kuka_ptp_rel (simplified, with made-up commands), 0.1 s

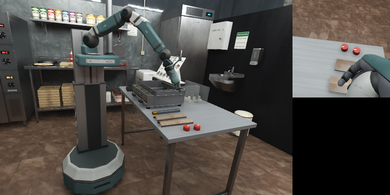R joints -41 55 84 17 79, 539 468 976, -21 60 -77, 81 -33 -48, 21, tips 15 22 124, 15 72 125, 7 44 75. Torso joints 774. Base. Camera 1332 -237 1205, -83 48 -29, 48 87 6

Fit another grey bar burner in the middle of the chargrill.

GRIP(20.8)
SET_base({forward -9.4, left 0.1, turn_left -1.42})
